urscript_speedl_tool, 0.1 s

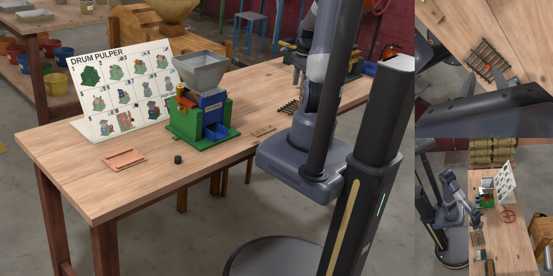R 406 650 1550, 0 100 -1, -37 1 93, 40. Base. Camera 775, 3 51 86, 100 -6 0

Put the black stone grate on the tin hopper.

speedl(in_tool([-0.045, 0.008, 0.100, 0.00, 0.00, 0.00]), a=5)
rq_move(162)
set_base([0.000, 0.000, 0.00])
